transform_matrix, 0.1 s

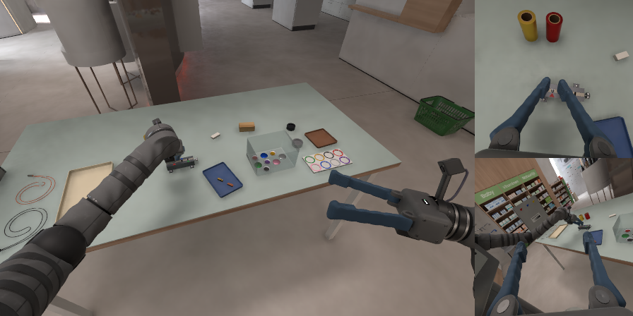R 331 -233 1084, 50 86 -7, 79 -49 -38, 124. L 743 168 832, 59 11 -80, 18 -98 -1, 17. Camera 101 -10 1430, 71 -9 -70, -13 -99 0
right matrix: 0.360 0.787 0.501 0.331 -0.135 -0.487 0.863 -0.233 0.923 -0.378 -0.069 1.084; gripper: 0.124
left matrix: 0.791 0.175 0.586 0.743 0.137 -0.984 0.109 0.168 0.596 -0.006 -0.803 0.832; gripper: 0.017

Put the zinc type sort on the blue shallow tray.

left matrix: 0.790 0.175 0.587 0.743 0.138 -0.985 0.108 0.168 0.597 -0.004 -0.802 0.824
